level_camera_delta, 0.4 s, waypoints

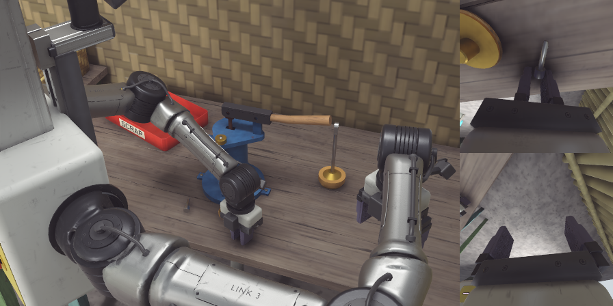R 243 726 701, 0 100 0, 61 0 -80, 94. L -12 1069 1028, 0 100 0, 74 0 -67, 20. Base. Camera 1083, -3 62 79, 100 4 0

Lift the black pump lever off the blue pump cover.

L500459500500507500500 B500500500
